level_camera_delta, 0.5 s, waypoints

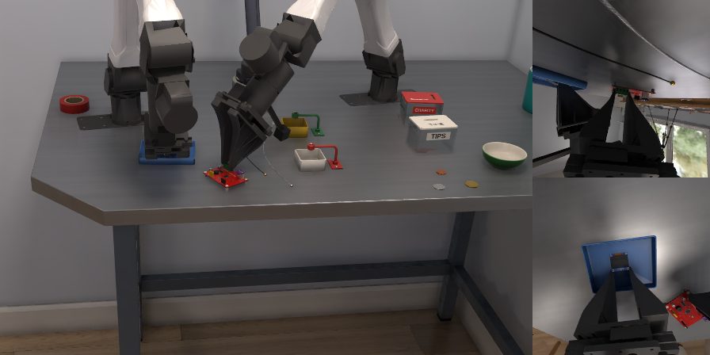R -156 594 1228, -1 97 24, 99 -3 15, 26. L -35 589 1180, -56 68 -48, 65 0 -76, 19. Camera 611, 2 46 89, 100 -5 0

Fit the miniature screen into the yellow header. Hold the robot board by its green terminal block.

R503480482501512496496 L500500500500500500490
